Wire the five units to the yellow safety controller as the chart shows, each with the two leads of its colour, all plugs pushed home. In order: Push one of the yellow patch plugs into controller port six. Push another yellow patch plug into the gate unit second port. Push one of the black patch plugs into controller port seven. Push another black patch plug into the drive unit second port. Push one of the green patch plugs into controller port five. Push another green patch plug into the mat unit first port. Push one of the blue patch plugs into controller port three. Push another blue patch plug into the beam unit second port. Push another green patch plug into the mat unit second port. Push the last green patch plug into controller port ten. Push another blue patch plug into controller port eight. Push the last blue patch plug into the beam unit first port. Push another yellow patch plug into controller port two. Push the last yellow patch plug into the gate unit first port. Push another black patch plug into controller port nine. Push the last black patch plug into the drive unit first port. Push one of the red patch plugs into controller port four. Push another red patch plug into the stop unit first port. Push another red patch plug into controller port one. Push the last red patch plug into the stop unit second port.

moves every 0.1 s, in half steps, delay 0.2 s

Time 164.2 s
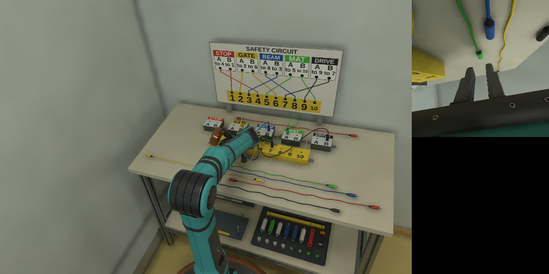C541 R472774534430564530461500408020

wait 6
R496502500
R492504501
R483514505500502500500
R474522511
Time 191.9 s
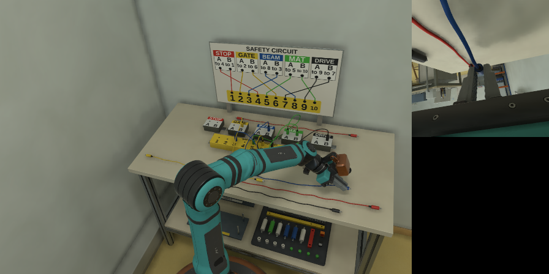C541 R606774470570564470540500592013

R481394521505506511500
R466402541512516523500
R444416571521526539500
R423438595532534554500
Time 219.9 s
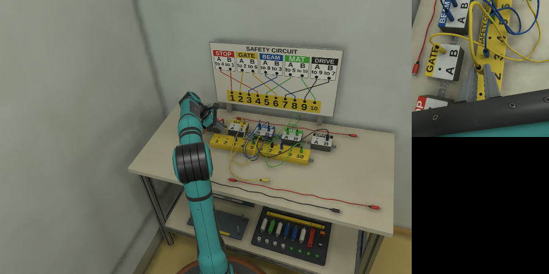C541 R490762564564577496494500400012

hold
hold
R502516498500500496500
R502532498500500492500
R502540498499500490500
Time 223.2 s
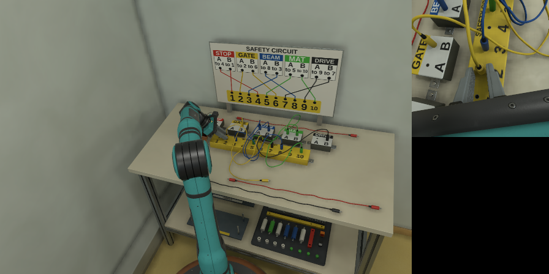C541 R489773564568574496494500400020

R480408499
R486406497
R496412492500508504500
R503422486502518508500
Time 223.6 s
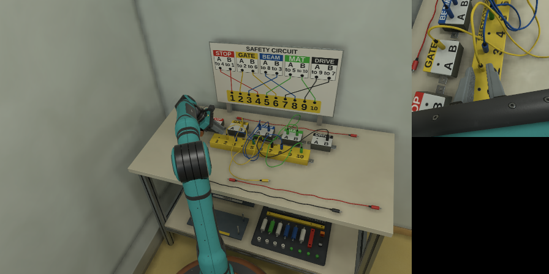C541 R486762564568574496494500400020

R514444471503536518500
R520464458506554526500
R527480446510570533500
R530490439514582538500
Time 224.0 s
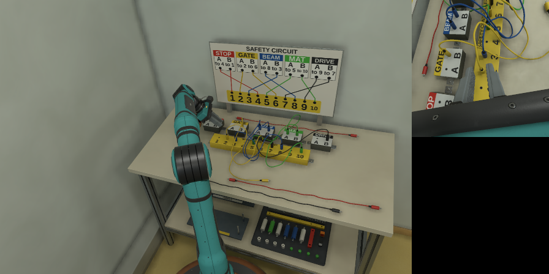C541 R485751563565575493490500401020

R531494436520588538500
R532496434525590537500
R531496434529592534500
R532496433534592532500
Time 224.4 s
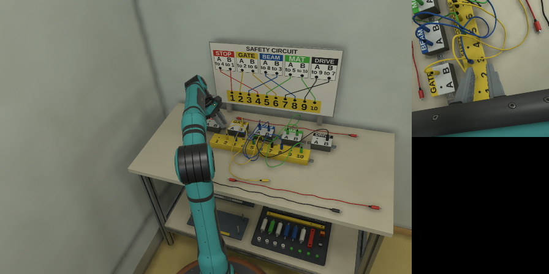C541 R490748554543587476450501414020

R532496433538592527500
R532496434539590521500
R532496433542590516500
R531496433543590511500
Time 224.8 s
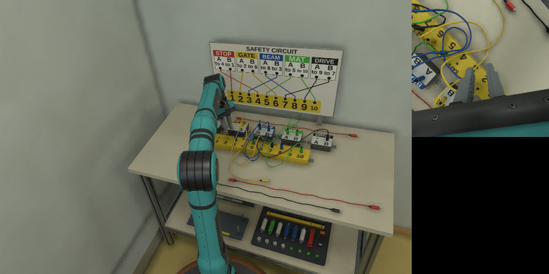C541 R494748546518596476418501443020

R532498432546590506500
R531498433547590501500
R532498434547590493500
R530498434543590489500
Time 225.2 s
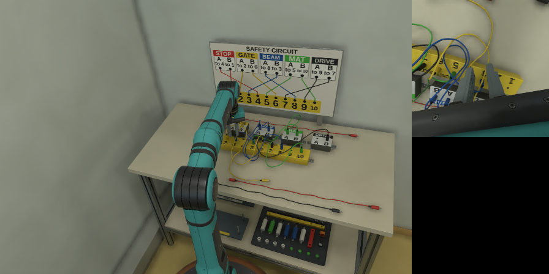C541 R500748534501600497400500494020

R530496433541590482500
R531498433540590479500
R531498433538590472500
R532498434534590467500
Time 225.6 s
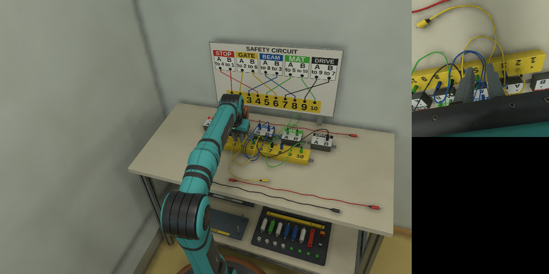C541 R504748524509598518409500541020

R532498434530590464500
R531502435525590460500
R532514436521590456500
R530532437516590454500
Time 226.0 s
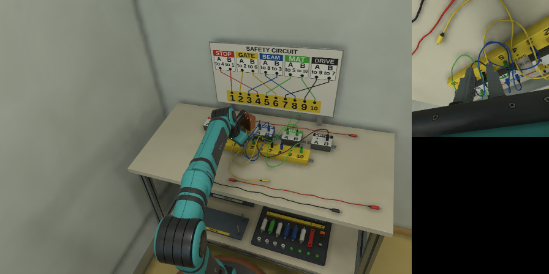C541 R509748514534591526439500579020

R529556443509588454500
R523576451505584456500
R516590464501572462500
R509596477498556470500
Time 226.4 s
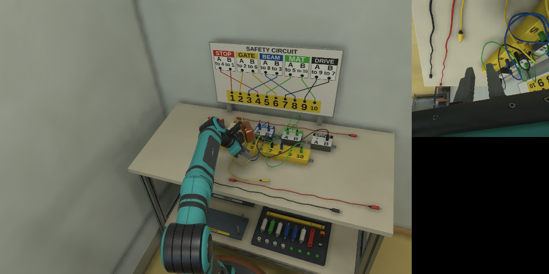C541 R514752504562578511483500599020

R505592488497536480500
R501580494
R499558496
R499536496
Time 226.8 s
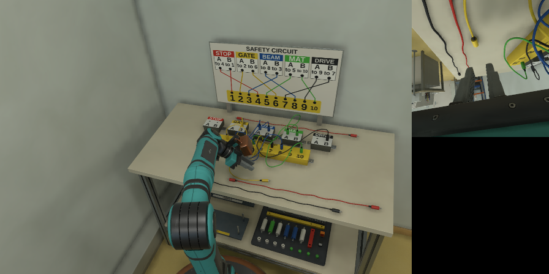C541 R516767500574566488517499599020

hold
hold
hold
hold
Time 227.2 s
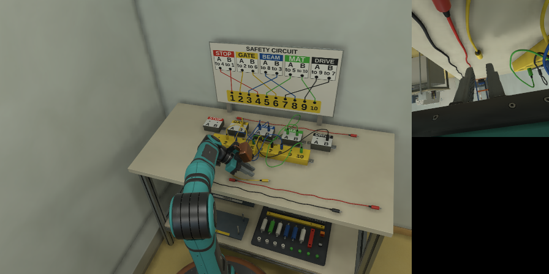C541 R516774500575564485520500598020

hold
hold
hold
R498500500
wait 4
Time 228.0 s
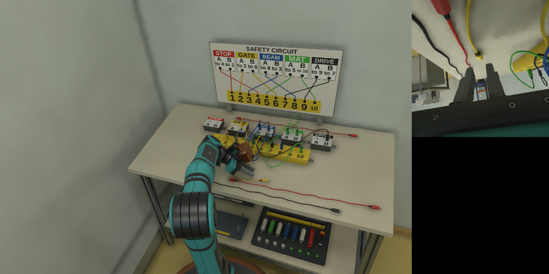C541 R516775500575565485520500598020

R501500496
R507502494500498500500
R516510491
R530520488500496500500
R542532486500496498500
R552540486
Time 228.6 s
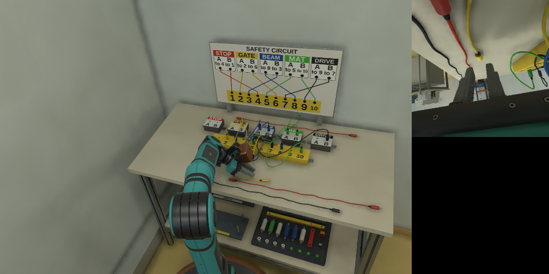C541 R517775500575565485519500598020

R552542486
R547540487500498500500
R535528492
R521516494
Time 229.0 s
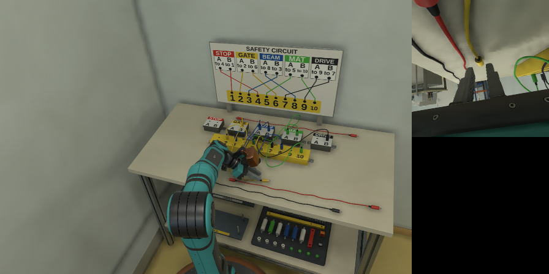C541 R524781498575564486518500598020

R511508496
R504502497
hold
hold
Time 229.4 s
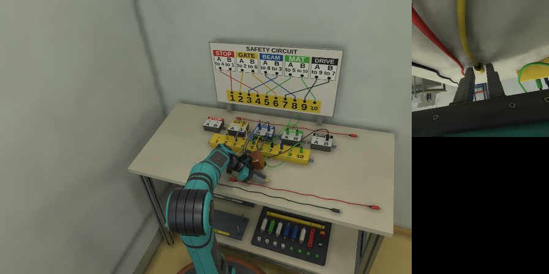C541 R529785497575564487517500599020

R500498498500500500479
hold
hold
hold
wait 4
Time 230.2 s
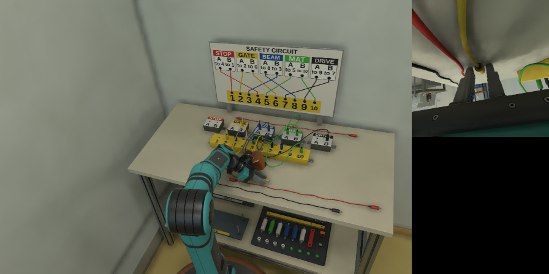C541 R529785497575564487517500599014

hold
R500492500
R500484500
R500468498
R500450498
R500434498
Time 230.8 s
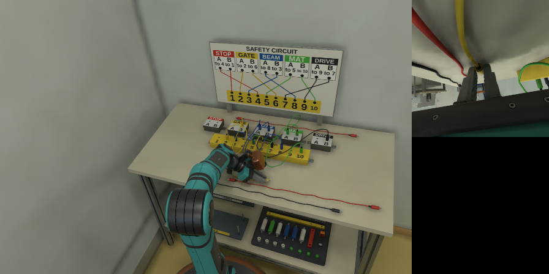C541 R529785497575564487517500599013

R500424498
R498416498
R498410498
R498400500500498500500
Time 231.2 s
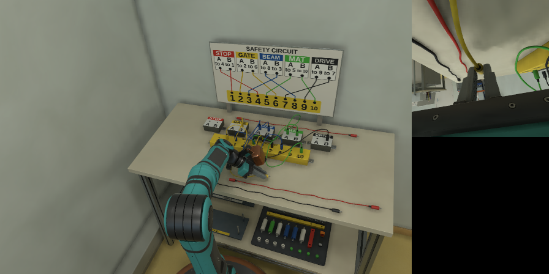C541 R529776497575564487517500599013

R499396504500494502500
R493396519501482508500
R489404534503466516500
R482424555502444526500
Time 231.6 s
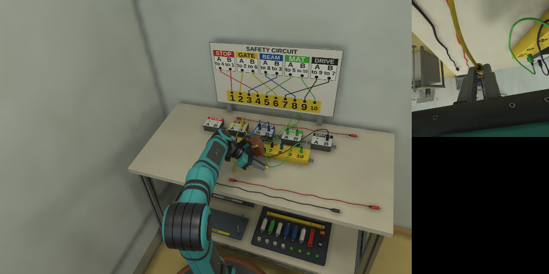C541 R529762497575565488516500599013

R477446571499428534500
R472466585495416540500
R471480592491410541500
R470490594487408540500
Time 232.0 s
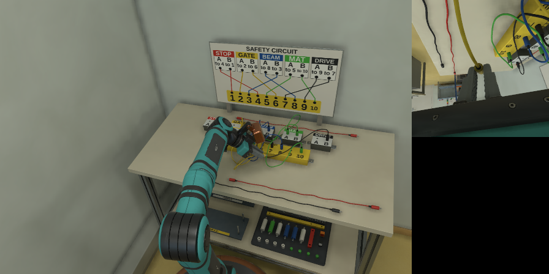C541 R527750504568573504493501600013

R470496595482408538500
R470496596476408538500
R470498596472408534500
R470498596468408531500
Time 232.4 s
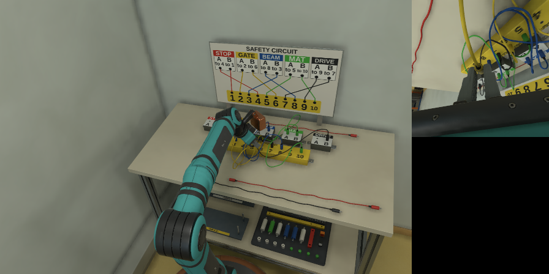C541 R523748516547585523453502588012

R468498596466408528500
R469498594462408522500
R468500596459408517500
R469502594457406512500
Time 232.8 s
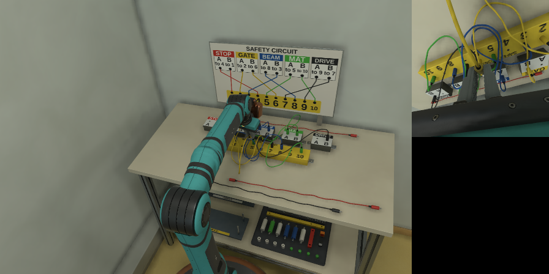C541 R518747533516596523414502551012

R468502595454408507500
R469500594454408502500
R467500593454408496500
R470500594457408488500
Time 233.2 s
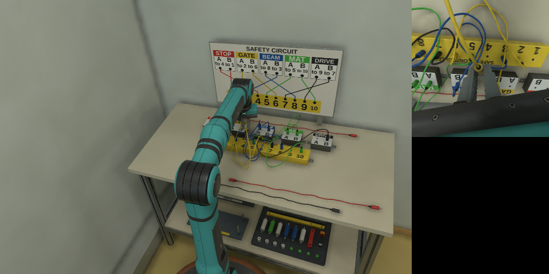C541 R513747547502600505400501504012

R470500592459410483500
R469498593461410478500
R470498592464410473500
R467498593468410469500
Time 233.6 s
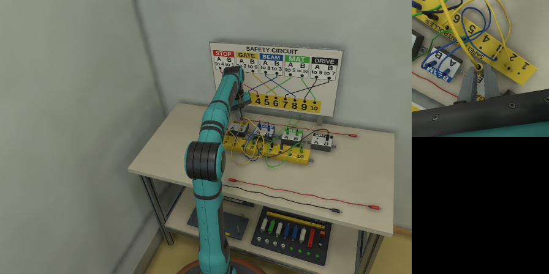C541 R509748562509598484410501456012

R469500592472410465500
R471510589476410462500
R474524583481412460500
R478546567487420464500
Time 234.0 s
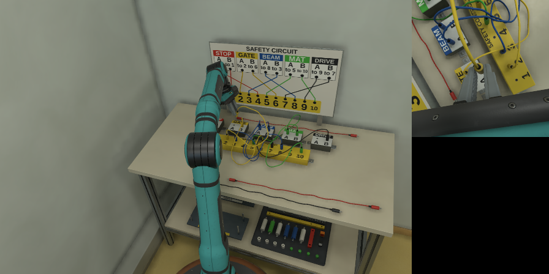C541 R505748575530592476437501423012

R484562550494432468500
R491572527498452478500
R496570513499470486500
R500556502
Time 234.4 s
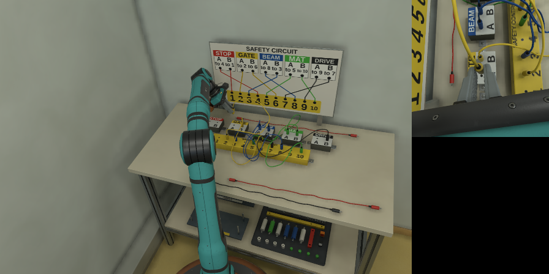C541 R501752588556581486477500403012

R500536498
hold
R500506496
hold
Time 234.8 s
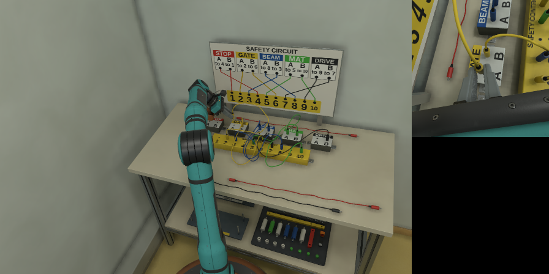C541 R500763590565576496494500400012

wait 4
R502496498
R504496498
hold
hold
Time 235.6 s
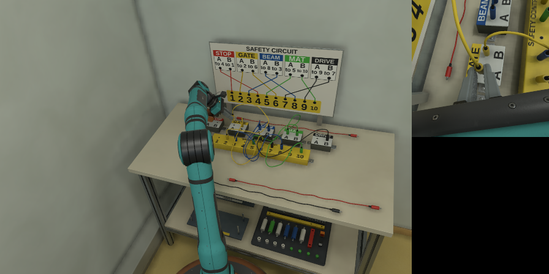C541 R500764590564576496494500400012

hold
hold
R502514498
R502530498
R502540498
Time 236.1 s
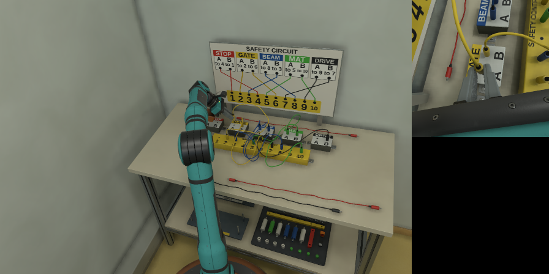C541 R500764590564576496494500400012

R502538496
R502530496
R502526496
R500524498
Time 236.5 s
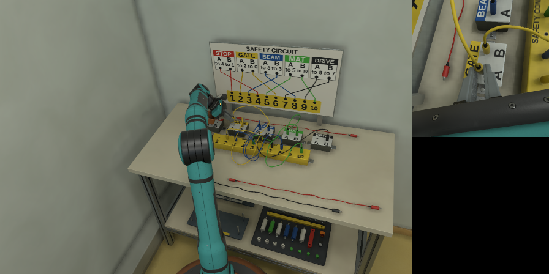C541 R500769590565576496494500400012

R500526498
R502526498
R502526498
hold
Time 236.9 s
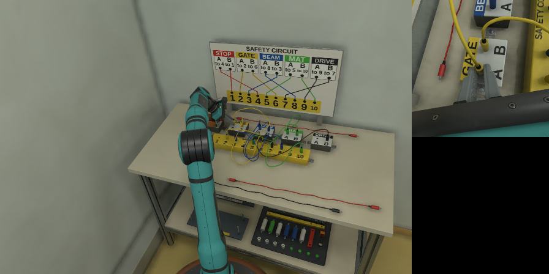C541 R500773590565576497495500400013

hold
R502514498
hold
hold
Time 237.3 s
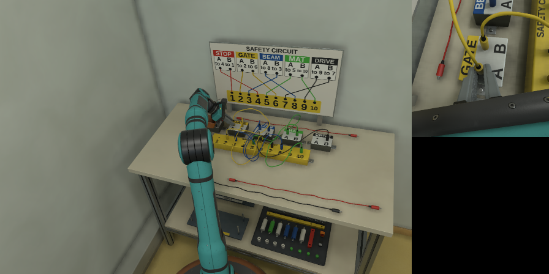C541 R500775590566575496494500400012

R502504498
R502496498500500504510
R502494498500500504508
hold
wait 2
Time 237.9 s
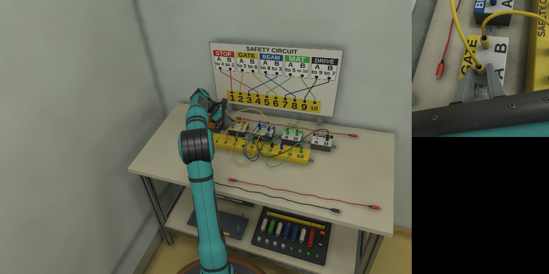C541 R500775590565576496494500400020

R498494496
R494490498
R482476499
R470460500
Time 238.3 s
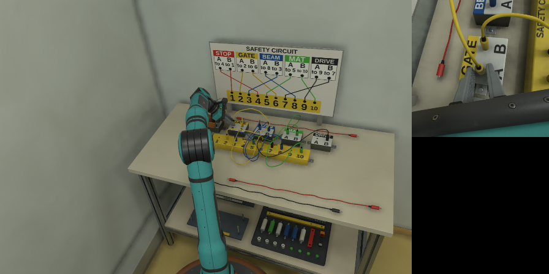C541 R500774590565576496494500400020

R460444500
R456430500
R462418500
R470412498500500502500
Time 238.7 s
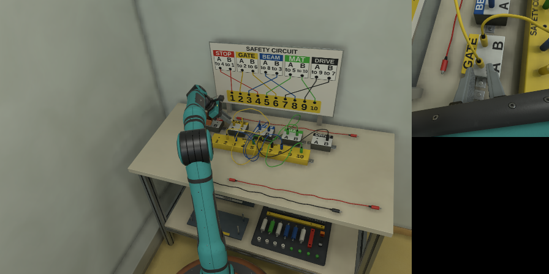C541 R495768590565576496494500400020

R479410491500500504500
R487414477501502510500
R485428449501504524500
R479446415504508538500
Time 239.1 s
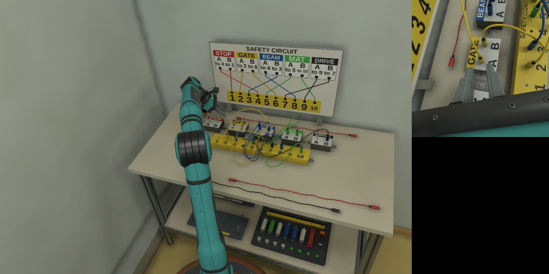C541 R491756590564577496494500400020

R470468378505512556500
R463482350507514570500
R457490335509516578500
R455494328511516581500
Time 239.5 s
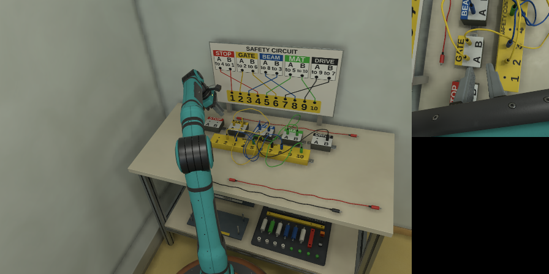C541 R488748580551586496491500400020

R454496324513516583500
R453498323517516584500
R454500323518516584500
R454504323520516584500
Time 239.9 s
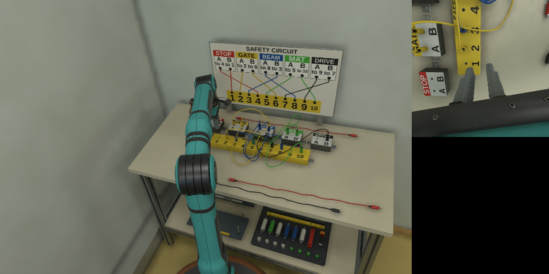C541 R481748555512599498483500401020

R454518324519516582500
R456536330521516581500
R458560345522516579500
R464580371522516573500
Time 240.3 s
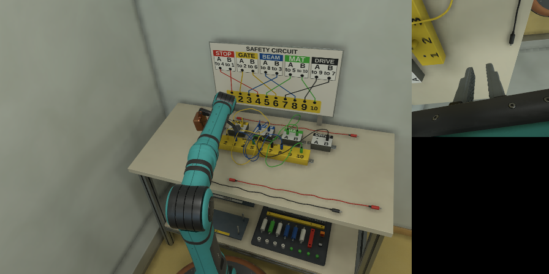C541 R474749525464593510474501403020

R474594408518514559500
R483598442515510546500
R492592471510506528500
R497580486
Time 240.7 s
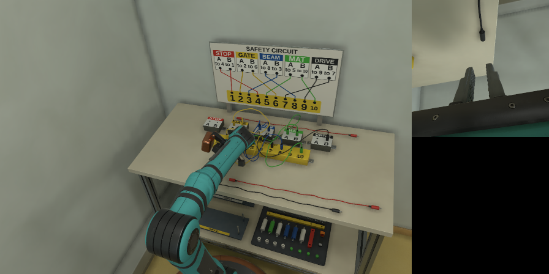C541 R468761506434571524466500406020

R500556494
R500534496
R499516496
hold
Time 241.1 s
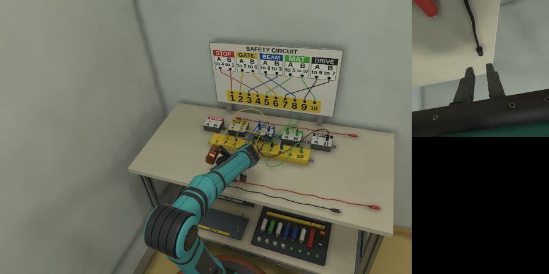C541 R468773503428564527465500406020

R499502498
hold
hold
hold
hold
